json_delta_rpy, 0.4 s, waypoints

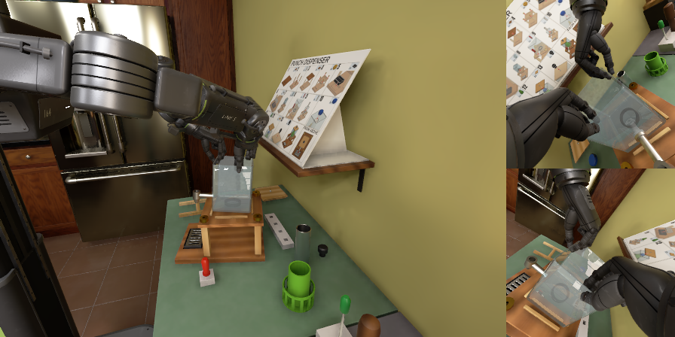R 560 -79 294, -9 11 -99, 26 96 8, 0, tips 14 32 104, 21 42 105, 7 42 106, -8 36 47, -18 35 43. L 508 17 293, 12 5 -99, -96 26 -10, 0, tips 12 -33 104, 19 -43 105, 1 -44 105, -8 -36 47, -19 -35 43. Base. Camera 412 -736 549, 26 90 -36, 96 -28 -2

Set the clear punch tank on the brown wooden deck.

{"right": {"position": {"x": -8.1, "y": -4.7, "z": -7.3}, "rotation": {"roll": 1.4, "pitch": -3.2, "yaw": 0.2}, "thumb": {"thumb_x": 1.4, "thumb_y": 21.2, "thumb_z": -9.5}, "index": {"index_x": -4.6, "index_y": -12.8, "index_z": -6.2}, "middle": {"middle_x": -2.1, "middle_y": -8.4, "middle_z": -4.1}, "ring": {"ring_x": -0.1, "ring_y": 0.1, "ring_z": -0.2}, "little": {"little_x": 0.2, "little_y": 0.0, "little_z": 0.0}}, "left": {"position": {"x": -7.7, "y": -4.2, "z": -7.0}, "rotation": {"roll": 1.6, "pitch": -3.2, "yaw": -0.2}, "thumb": {"thumb_x": 2.9, "thumb_y": -20.1, "thumb_z": -8.9}, "index": {"index_x": -1.6, "index_y": 9.9, "index_z": -4.5}, "middle": {"middle_x": 2.8, "middle_y": 9.8, "middle_z": -5.9}, "ring": {"ring_x": -0.1, "ring_y": -0.2, "ring_z": 0.0}, "little": {"little_x": 0.3, "little_y": 0.0, "little_z": -0.1}}, "base": {"forward": 0.1, "left": -0.1, "turn_left": 0.0}}
